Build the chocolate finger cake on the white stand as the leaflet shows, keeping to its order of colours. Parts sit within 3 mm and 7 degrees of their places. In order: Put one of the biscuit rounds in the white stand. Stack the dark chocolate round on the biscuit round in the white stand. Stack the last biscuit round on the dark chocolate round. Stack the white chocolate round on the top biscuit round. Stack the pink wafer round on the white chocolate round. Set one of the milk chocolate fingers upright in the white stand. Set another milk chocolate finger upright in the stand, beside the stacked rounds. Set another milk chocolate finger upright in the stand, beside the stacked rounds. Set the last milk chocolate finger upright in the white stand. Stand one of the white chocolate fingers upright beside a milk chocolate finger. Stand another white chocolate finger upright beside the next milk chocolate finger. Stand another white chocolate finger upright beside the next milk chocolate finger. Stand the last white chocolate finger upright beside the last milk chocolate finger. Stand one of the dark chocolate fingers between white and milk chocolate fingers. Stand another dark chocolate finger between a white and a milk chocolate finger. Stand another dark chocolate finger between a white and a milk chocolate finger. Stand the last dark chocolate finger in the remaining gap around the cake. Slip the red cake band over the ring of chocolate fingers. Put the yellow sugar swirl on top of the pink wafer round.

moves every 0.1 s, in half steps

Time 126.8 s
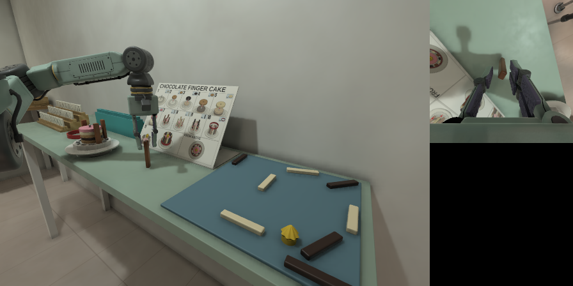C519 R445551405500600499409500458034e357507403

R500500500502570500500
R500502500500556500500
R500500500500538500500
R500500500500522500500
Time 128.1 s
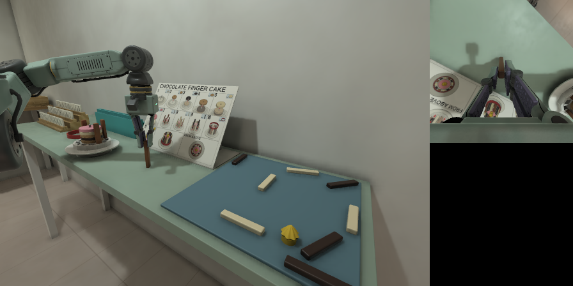C519 R445551405500600500400500502012e356504401

R500500500500500500497
hold
R500500500500500500497
R498498500500498500500
R492488500500496500500
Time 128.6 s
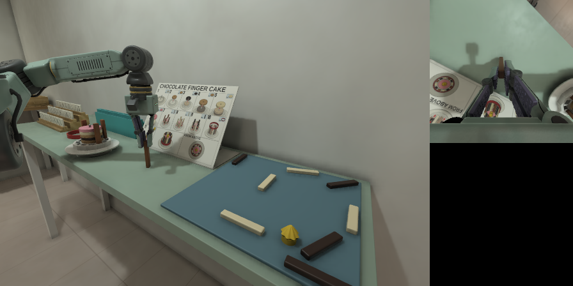C519 R445551405500600500400500502012e356504401

R478472504500492500500
R448442510500482500500
R416422515500470500500
R392432519500460500500e415458411
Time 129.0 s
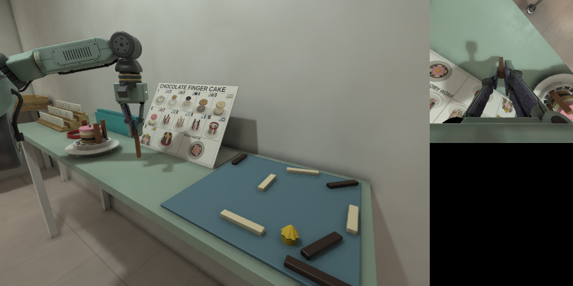C519 R435540406500600500401500489012e348501394

R382458521500456500500e413462397
R378480523500454500500e419488401
R378494523500454500500e429510410
R376500523498456502500e439514414
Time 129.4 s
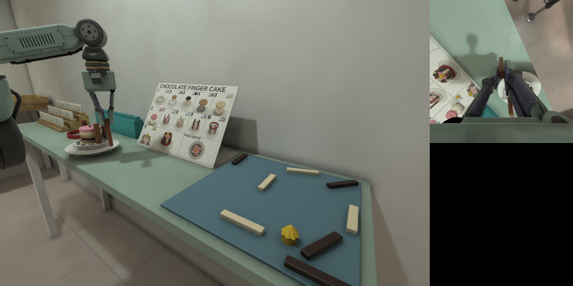C519 R409534411501600500409501458012e330498374

R376502521498456502500e451488402
R374502521500454502500e461482400
R376500525500454502500e469492416
R396502537500458502500
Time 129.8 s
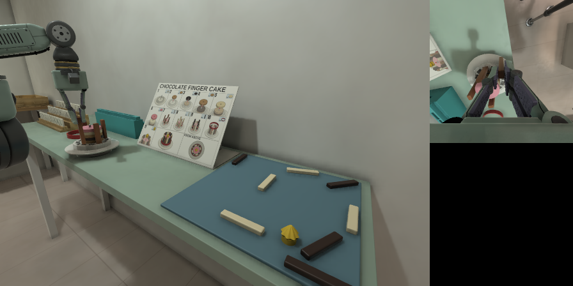C519 R384534416501600500428500431012e321497355

R418502547500464502500
R450502540500474502500
R476500528500486502500
R494500514
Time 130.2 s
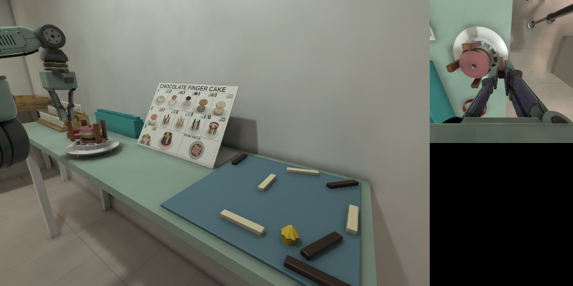C519 R371535424500600499443499418012e321497353

hold
R502500500502500500500
hold
R500500502
